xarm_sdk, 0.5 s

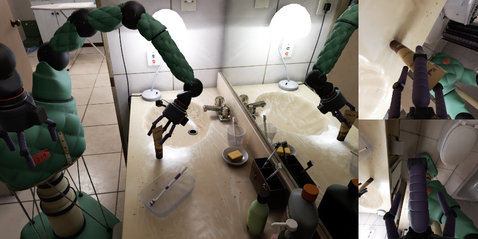R 433 -125 300, 0 0 -100, 0 -100 0, 102. L 463 290 100, -24 -67 -70, 41 -73 55, 55. Camera 1029 -278 725, -51 65 -56, 79 61 -1
right.set_servo_cartesian([433.2, -124.8, 299.7, 179.9, 0.1, 0.0])
right.set_gripper_position(850)
left.set_servo_cartesian([462.5, 289.5, 100.3, 142.0, 26.7, 10.1])
left.set_gripper_position(462)

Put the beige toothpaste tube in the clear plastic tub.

right.set_servo_cartesian([433.1, -124.7, 299.7, 180.0, 0.1, 0.0])
left.set_servo_cartesian([462.2, 288.1, 98.8, 142.0, 26.6, 10.1])
left.set_gripper_position(128)
